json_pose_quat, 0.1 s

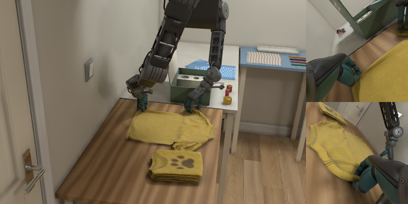R -10 -183 14, 10 -1 -99, 75 66 7, 18, tips 16 36 121, 21 67 124, 4 70 124, -13 70 122. L 263 -130 15, 0 3 -100, 5 100 3, 0, tips 16 -49 120, 24 -57 125, 3 -55 124, -12 -52 122. Base. Camera -73 1683 965, 14 -89 -44, -99 -16 2
{"right": {"position": [-0.010, -0.183, 0.014], "rotation": [0.048, 0.412, 0.910, 0.017], "gripper": 0.018, "thumb": [0.016, 0.036, 0.121], "index": [0.021, 0.067, 0.124], "middle": [0.004, 0.070, 0.124], "ring": [-0.013, 0.070, 0.122]}, "left": {"position": [0.263, -0.130, 0.015], "rotation": [0.001, -0.026, -1.000, -0.017], "gripper": 0.000, "thumb": [0.016, -0.049, 0.120], "index": [0.024, -0.057, 0.125], "middle": [0.003, -0.055, 0.124], "ring": [-0.012, -0.052, 0.122]}, "base": [0.000, 0.000, 0.000]}

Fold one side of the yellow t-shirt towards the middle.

{"right": {"position": [-0.010, -0.182, 0.013], "rotation": [0.049, 0.412, 0.910, 0.019], "gripper": 0.000, "thumb": [0.017, 0.051, 0.116], "index": [0.021, 0.057, 0.122], "middle": [0.004, 0.064, 0.122], "ring": [-0.013, 0.066, 0.122]}, "left": {"thumb": [0.020, -0.074, 0.105], "index": [0.019, -0.036, 0.115], "middle": [0.004, -0.046, 0.119]}}
